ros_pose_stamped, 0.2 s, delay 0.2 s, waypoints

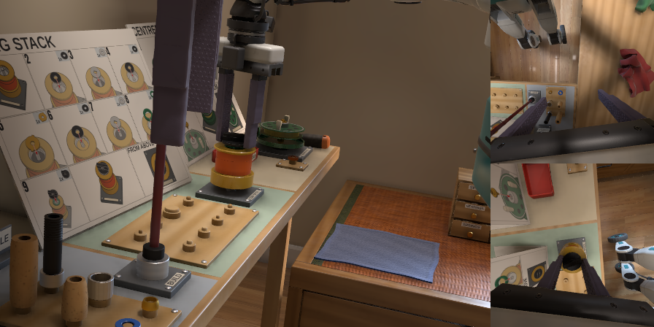R 470 -379 107, 0 0 -100, -89 46 0, 47. L 454 238 265, 0 0 -100, 0 100 0, 128. Base. Camera 355 807 380, 8 -96 -26, -99 -11 10
right_pose: {position: {x: 0.4697, y: -0.3786, z: 0.1072}, orientation: {x: -0.522, y: 0.853, z: -0.001, w: 0.001}}
right_gripper: {position: 0.0469}
left_pose: {position: {x: 0.4540, y: 0.2376, z: 0.2651}, orientation: {x: -0.001, y: 1.000, z: 0.000, w: 0.000}}
left_gripper: {position: 0.1280}
base: {forward: 0.0000, left: 0.0000, turn_left: 0.000}

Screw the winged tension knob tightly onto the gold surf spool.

right_pose: {position: {x: 0.4698, y: -0.3787, z: 0.1073}, orientation: {x: -0.377, y: 0.926, z: -0.001, w: 0.000}}
right_gripper: {position: 0.0539}
left_pose: {position: {x: 0.4535, y: 0.2372, z: 0.2647}, orientation: {x: 0.000, y: 1.000, z: 0.000, w: 0.000}}
base: {forward: 0.0000, left: 0.0000, turn_left: 0.001}
